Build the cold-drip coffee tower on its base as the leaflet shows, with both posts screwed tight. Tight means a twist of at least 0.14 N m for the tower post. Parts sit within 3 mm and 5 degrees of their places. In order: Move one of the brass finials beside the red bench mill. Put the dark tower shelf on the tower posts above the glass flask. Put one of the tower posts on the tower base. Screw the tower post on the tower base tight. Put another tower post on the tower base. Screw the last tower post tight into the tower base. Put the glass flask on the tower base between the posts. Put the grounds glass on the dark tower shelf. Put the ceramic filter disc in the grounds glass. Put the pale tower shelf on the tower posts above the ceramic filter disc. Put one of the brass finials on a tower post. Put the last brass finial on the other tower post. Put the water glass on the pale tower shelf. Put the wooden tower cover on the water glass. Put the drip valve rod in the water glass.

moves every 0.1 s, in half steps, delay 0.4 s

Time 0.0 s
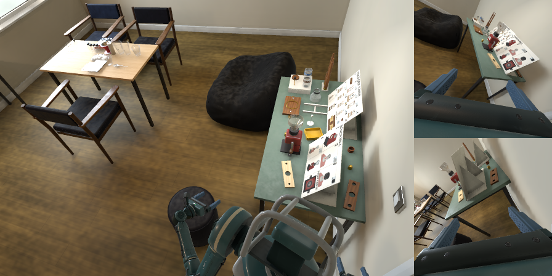C549 R615833333512539591588539472110e553803234 L461814416569534564573468439110e449798311

hold
B501500502
B503500509
B506500518
B509500527
B512500535
B515501543
B518501550
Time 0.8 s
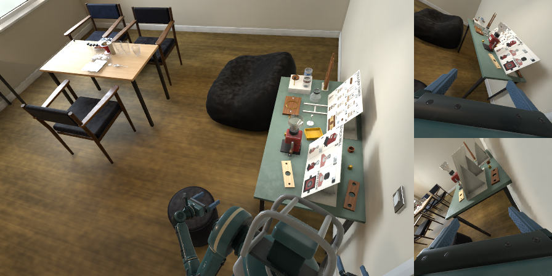C549 R615833336510539591588539473110e554803235 L460814416567534565574468441110e449798310

B520501557
B522501563
B523501568
B525502572
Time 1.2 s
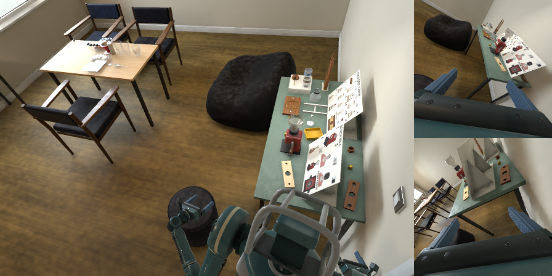C549 R613833354498539592591539486110e567803246 L448814412558534574581468451110e453798306

B526502575
B527502578
B527502580
B528502580
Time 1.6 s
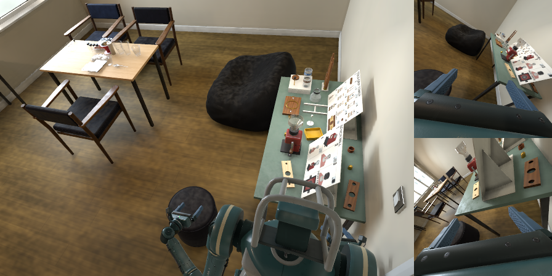C549 R605833380479539589592539505110e582803266 L432814403541534585590468469110e458798300

B527502579
B527502577
B526502575
B525502572
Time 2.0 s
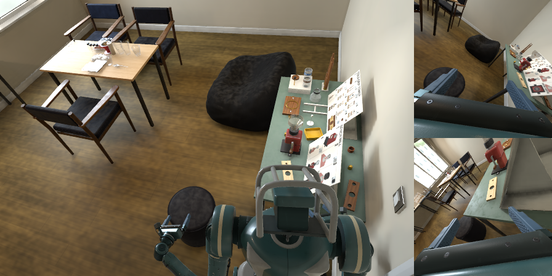C549 R591833406460539583589539525110e592803285 L417814391522534591594468489110e464798296

B523501567
B521501562
B519501556
B517501549
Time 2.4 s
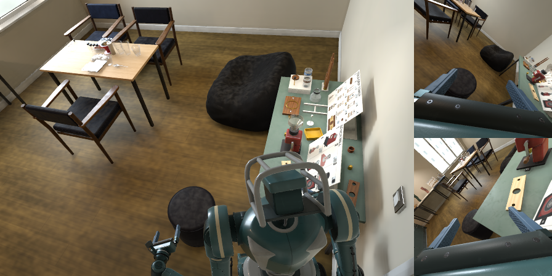C549 R570833429442539571580539545110e600803313 L404814374500534594594468512110e473798293

B514500542
B512500534
B509500525
B506500516
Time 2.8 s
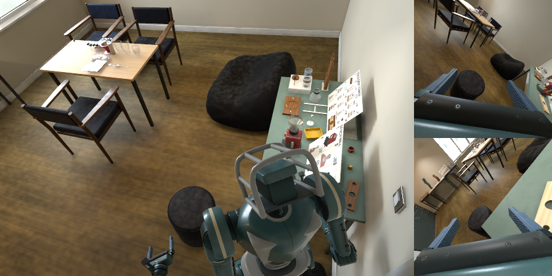C549 R548833445428539558570539560110e600803340 L397814357481534592590468531110e481798292

B502500508
hold
hold
hold
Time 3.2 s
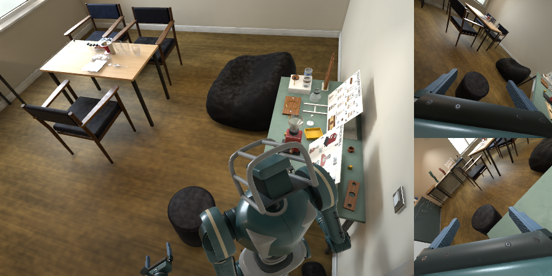C549 R539833450424539552565539565110e599803349 L395814351474534590587468538110e484798292

hold
hold
R499498502503498499500
R500496504507496494500
R503492508511492490500
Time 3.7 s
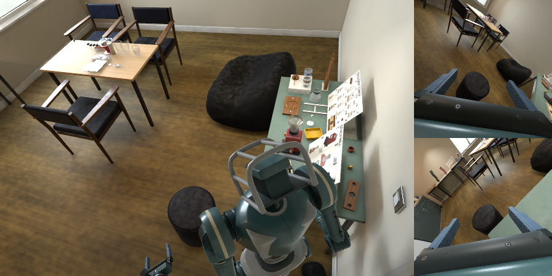C549 R538833450424539551564539566110e599803350 L395814350473534590587468538110e485798292

R503488512516486488500
R505484518523482484500
R505480522529480478500e540498538
R505474524536476474500e546496544
R506472527539472471500e548494550
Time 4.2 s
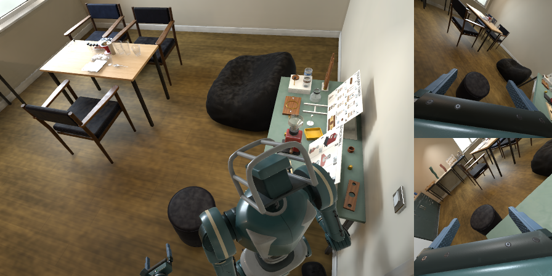C549 R538832451423540551563533570110e601803352 L395814350473534590587468538110e485798292

R509468530542470468500e551490558
R509464530547468464500e553482563
R510460533552464462500e555476568
R510456533555460459500e556470575
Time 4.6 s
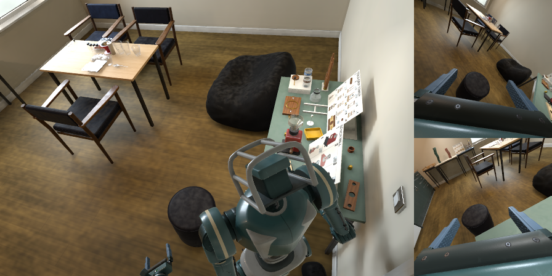C549 R539826456422542546552502586110e611803363 L395814350473534590587468538110e485798292

R509452535557458455500e555462577
R511452535560458454500e553452578
R511450533560458452500e551442577
R512446532561456451500e549434577
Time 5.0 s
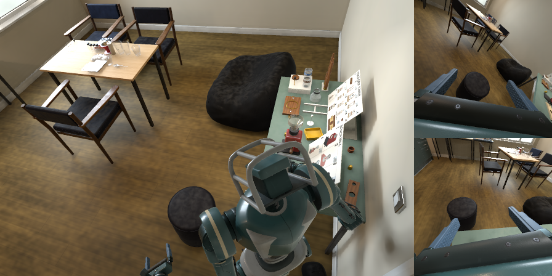C549 R541818464423547543522457588110e624798379 L395814350473534590587468538110e485798292

R515444531561454451500e544424574
R515444531560454448500e537418569
R514442528558456447500e531412564
R515442526557456446500e528406556
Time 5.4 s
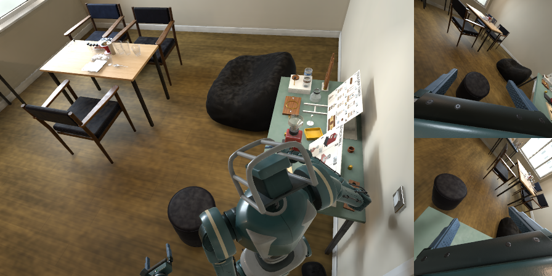C549 R543809470426554541480425563110e632789392 L395814350473534590587468538110e485798292

R515444524555456446500e519404550
R516444523552458447500e515404540
R520444520550462448500e509404530
R519446517545464448500
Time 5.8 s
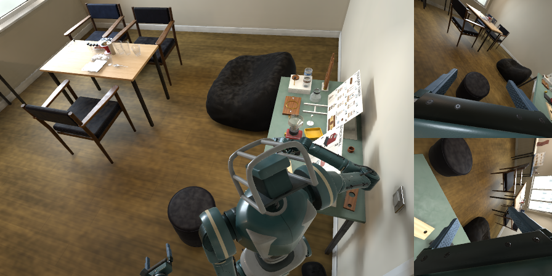C549 R546796477435562544435425510110e641771408 L395814350473534590587468538110e485798292

R517448516542466451500
R516452514538470453500
R515454511535472456500
R516458509529476458500e491426500
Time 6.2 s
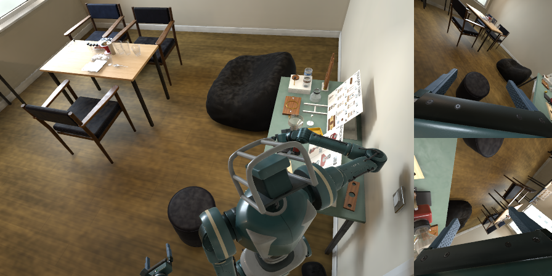C549 R550784482446567551416463461110e644749417 L395814350473534590587468538110e485798292

R515462506525480463500e491430496
R511468505521482468500
R511472505517486472500
R509478504514490478500
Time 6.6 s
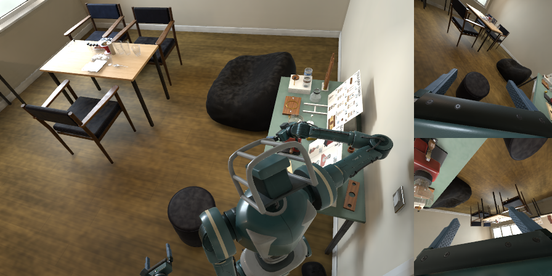C549 R553773485458568560424509436110e644731419 L395814350473534590587468538110e485798292

R505484502512492483500
R504490502507494490500
hold
hold
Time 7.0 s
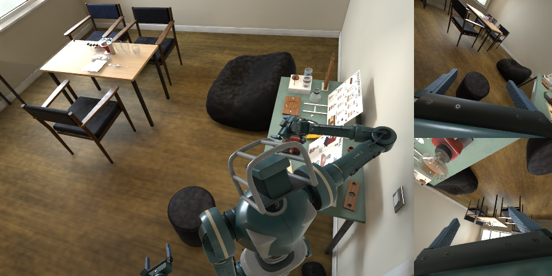C549 R556765486466567566440538430110e642718418 L395814350473534590587468538110e485798292

hold
R518516504500498491460e501494494
R539532506497496481460
R553542508498494475460
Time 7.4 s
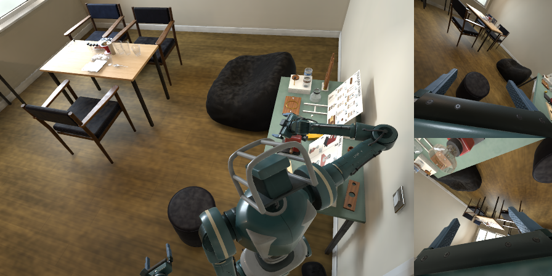C549 R557763487468566569446547430110e641715417 L395814350473534590587468538110e485798292

R562548508498494471460
R571546507496494470460
R574542506493492471500
R577538504493492471500
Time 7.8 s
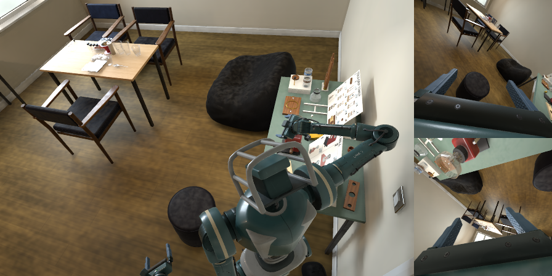C549 R562768488473569567453551428094e642714416 L395814350473534590587468538110e485798292

R582534502493492471500
R586530499493492471500e480450485
R589526498491490470500e476450489
R594522496490490469500
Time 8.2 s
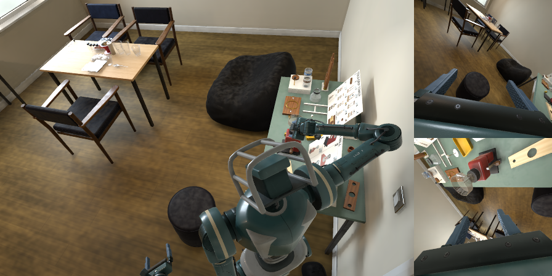C549 R578778489485576564470558424058e641708412 L395814350473534590587468538110e485798292

R596518495490488469500
R600516492489486471500
R601514490487486470500
R602510488486486472500
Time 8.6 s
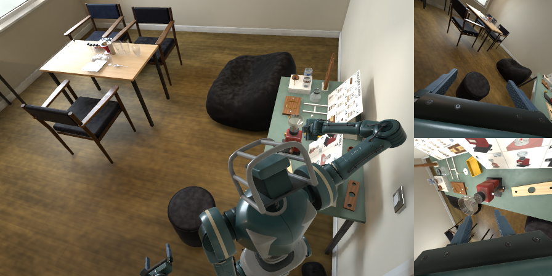C549 R597784489499581559489558419050e637698409 L395814350473534590587468538110e485798292

R602510486487484475500e476478505
R599512485488482477500e493494501
R592516484487482479500e508508497
R586518483487482479500e520518494
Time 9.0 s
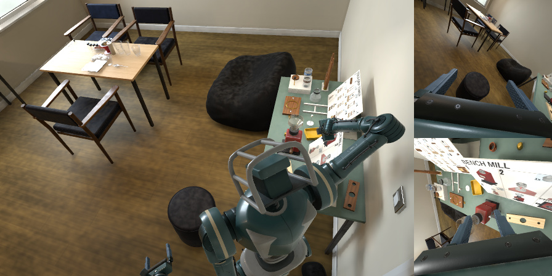C549 R620788488512585552511551415050e631689408 L395814350473534590587468538110e485798292

R577522484488482482500e521522496
R567526486489482486500
R558528487490484487500
R549526489491486490500
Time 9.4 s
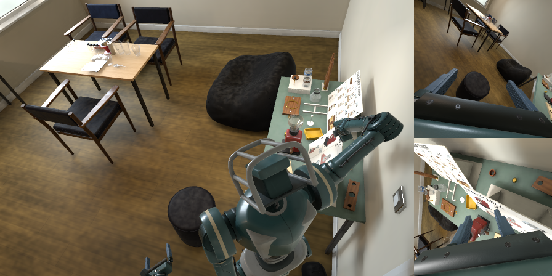C549 R641791485519586547530540414050e629687408 L395814350473534590587468538110e485798292

R536522492494488493500
R519512496498494495500
hold
R500500500
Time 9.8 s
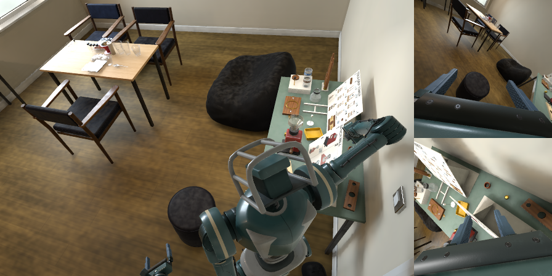C549 R656797481523587543545529416050e633692408 L395814350473534590587468538110e485798292

hold
R503502499
R515516496497494497500
R527534492494488493500
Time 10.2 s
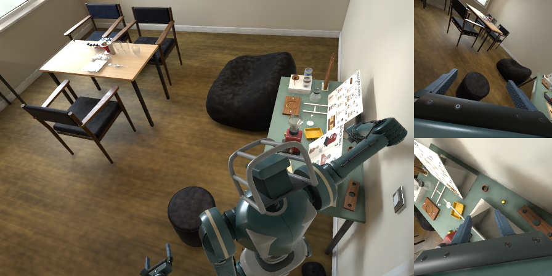C549 R659799481524588542549526417050e635694408 L395814350473534590587468538110e485798292

R535546491492484492500
R535552491492482492500
R530560491492480492500
R525564493493478490500
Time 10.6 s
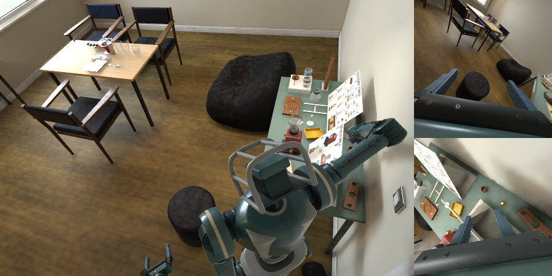C549 R662801480524588542552524418050e636696408 L395814350473534590587468538110e485798292

R521570496493476490500
R519578496491474490500
R514584498491472490500
R509588500494472489500
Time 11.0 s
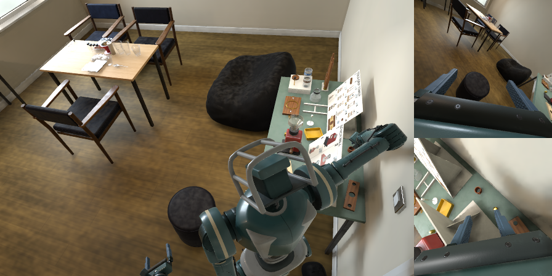C549 R669816478523589540567515427050e642708411 L395814350473534590587468538110e485798292

R505592502496472489500
R504588506495472491500
R504576506496480494500
R503560508499490497500
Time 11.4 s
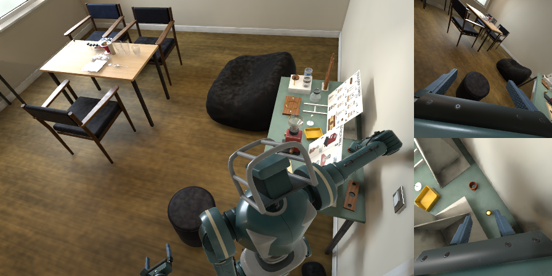C549 R672832477522589540580507441050e644719414 L395814350473534590587468538110e485798292

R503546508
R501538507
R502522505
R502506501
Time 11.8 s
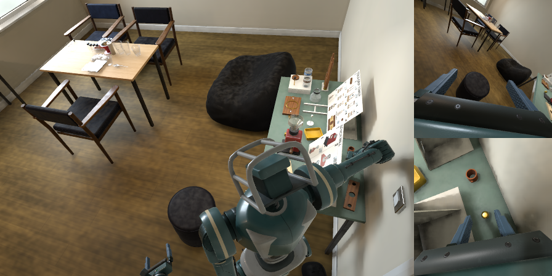C549 R672850478520589541589500455050e646737416 L395814350473534590587468538110e485798292

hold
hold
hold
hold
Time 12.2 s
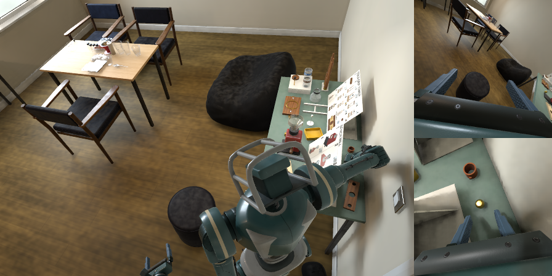C549 R673857479520589541590500456050e645746416 L395814350473534590587468538110e485798292

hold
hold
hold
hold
